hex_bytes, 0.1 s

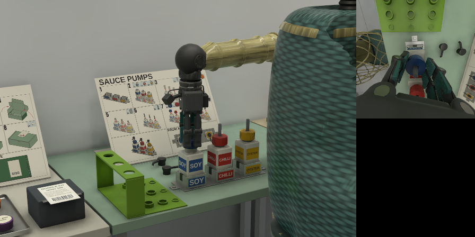R 30 516 1617, -1 100 1, -17 -1 98, 42. Camera 660, 0 27 96, 100 1 0

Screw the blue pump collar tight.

8008008007FF7FD92AA7B
